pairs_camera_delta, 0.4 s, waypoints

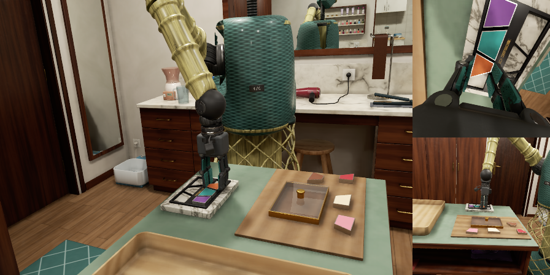R 27 129 1018, 7 96 29, -90 -7 43, 38. Base. Camera 464, -7 -95 -29

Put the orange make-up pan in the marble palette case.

position x=+0 y=+1 z=+1 rotation rx=+0.2 ry=+0.1 rz=-0.3 grip=+11 | base forward=+0 left=+0 turn_left=+0.0
